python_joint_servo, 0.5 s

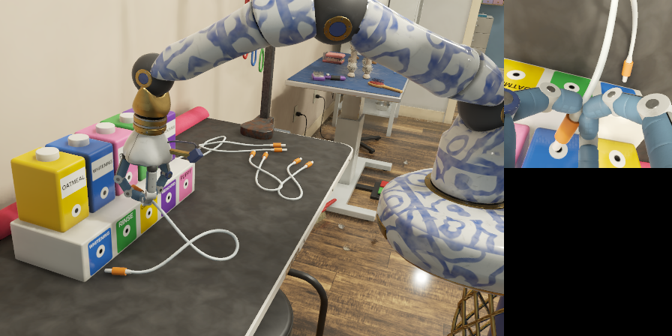R joints -12 61 -30 66 31 55 -72, 674 -41 131, 9 -2 -100, 61 79 4, 1, tips 0 -14 132, 2 2 133, -7 5 132. Torso joints 585. Base. Camera 526 802 582, -6 -91 -40, -100 4 7
arm.servo_j([-0.211, 1.057, -0.526, 1.157, 0.547, 0.964, -1.265])
arm.gripper.move(0.001)
arm.move_thumb(0.000, -0.014, 0.132)
arm.move_index(0.002, 0.002, 0.133)
arm.move_middle(-0.007, 0.005, 0.132)
torso.move(0.585)
base.move(0.000, 0.000, 0.000)

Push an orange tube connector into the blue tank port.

arm.servo_j([-0.126, 1.198, -0.477, 0.936, 0.496, 1.011, -1.402])
arm.gripper.move(0.024)
arm.move_thumb(0.000, 0.008, 0.114)
arm.move_index(-0.026, -0.015, 0.097)
arm.move_middle(0.020, -0.011, 0.101)
